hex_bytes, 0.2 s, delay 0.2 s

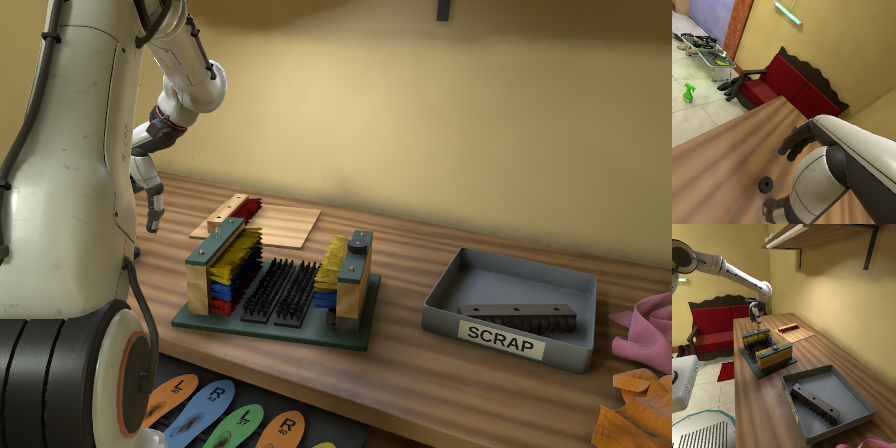R -373 382 924, -3 100 1, -98 -3 19, 77, tips 21 17 177, 34 116 178, 9 116 178, -14 57 94, -30 55 85. Base. Camera 461, 1 38 93, 100 -4 0

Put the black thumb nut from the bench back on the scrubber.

8008058228008008006E2800800800800800800800800800800800800800800800800800800
